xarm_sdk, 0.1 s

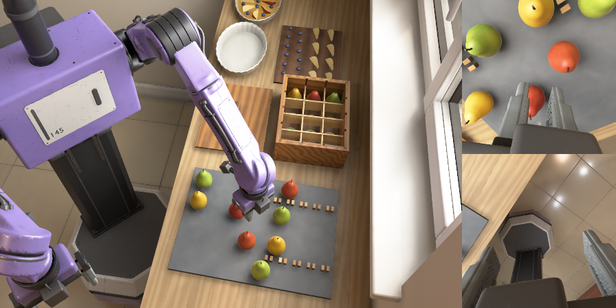R 553 -207 399, 0 0 -100, 0 -100 0, 94. L 523 248 131, -1 1 -100, 2 -100 -1, 23. Base. Camera 929 -111 1205, -45 33 -83, 60 80 -1
right.set_servo_cartesian([552.9, -207.5, 399.4, 180.0, 0.0, 0.0])
right.set_gripper_position(850)
left.set_servo_cartesian([523.5, 247.9, 130.8, -179.2, 0.5, 0.9])
left.set_gripper_position(210)
base.move(0.0, 0.0, 0.0)

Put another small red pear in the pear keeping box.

right.set_servo_cartesian([552.9, -207.0, 399.5, 180.0, 0.0, 0.0])
left.set_servo_cartesian([546.2, 216.3, 99.7, -179.9, 0.4, -3.6])
